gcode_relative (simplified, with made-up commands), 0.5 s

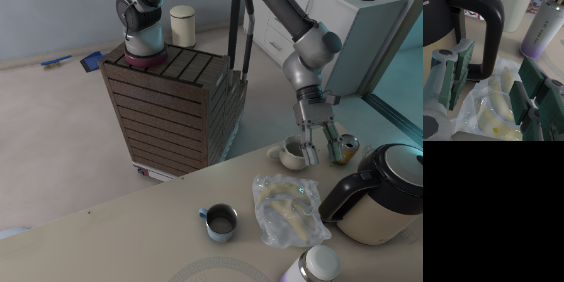R 630 658 196, 72 46 -52, 50 -86 -8, 52. Camera 1104 530 701, -62 -22 -75, -36 93 2

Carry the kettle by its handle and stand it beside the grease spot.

G91 G1 X-0.2 Y6.4 Z-1.8 A0.6 B-0.4 C-0.4 S52.1
